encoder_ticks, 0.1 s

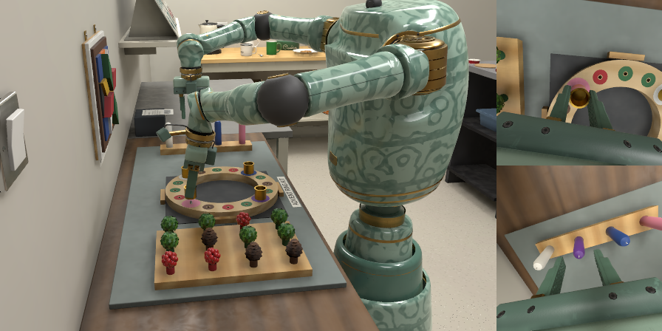R joints 105 61 -106 94 -116 95 99, 502 -374 137, 0 0 -100, -100 8 0, 48. L joints 92 22 -102 91 98 -84 89, 533 74 73, 20 -3 -98, -14 -99 0, 28. Torso joints 307. Base. Camera 564 1165 557, -14 -92 -36, -99 16 0
3242,2743,837,3120,728,3125,3171,48,3098,2298,892,3080,3161,1087,3064,28,307,0,0,2048

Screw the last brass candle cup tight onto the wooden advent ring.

3242,2743,837,3120,728,3125,3172,48,3092,2297,892,3076,3155,1092,3054,18,307,0,0,2048
